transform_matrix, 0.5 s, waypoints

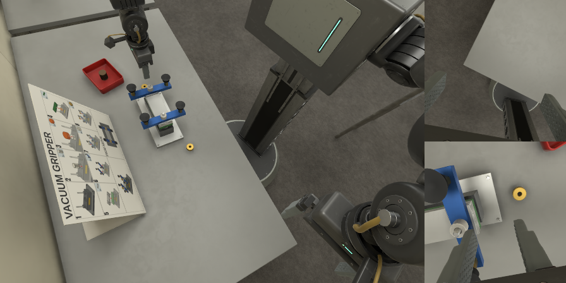R 426 -351 166, 0 0 -100, -27 -96 0, 44. L 532 342 434, 0 0 -100, 0 -100 0, 110. Base. Camera 714 206 840, -38 -25 -89, -73 67 12
right matrix: 0.963 -0.270 -0.002 0.426 -0.270 -0.963 0.005 -0.351 -0.003 -0.004 -1.000 0.166; gripper: 0.044
left matrix: 1.000 0.000 0.000 0.532 0.000 -1.000 -0.001 0.342 0.000 0.001 -1.000 0.434; gripper: 0.110
base: 0.000 0.000 0.000

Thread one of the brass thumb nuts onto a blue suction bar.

right matrix: 0.962 -0.272 0.001 0.413 -0.272 -0.962 0.001 -0.399 0.001 -0.001 -1.000 0.068
left matrix: 1.000 0.000 0.000 0.533 0.000 -1.000 -0.001 0.342 0.000 0.001 -1.000 0.434
